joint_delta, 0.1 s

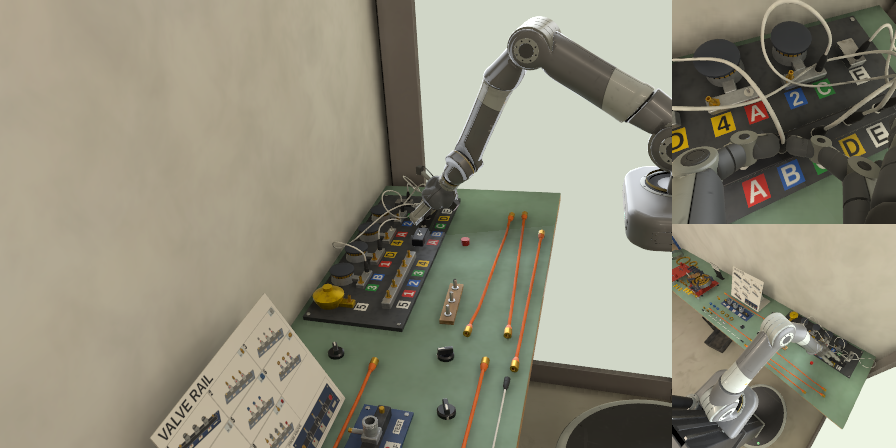R joints 13 52 -6 103 15 -13 91, 716 -243 66, 54 -28 -79, -44 -90 2, 5, tips 0 -16 157, 30 120 161, 0 12 159, -30 119 162. Torso joints 878. Base. Camera 272 1548 1019, 33 -82 -46, -94 -32 -12

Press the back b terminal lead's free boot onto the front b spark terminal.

R500500500501500500500495t500524484i500492506m500465472r500492506 B500500500
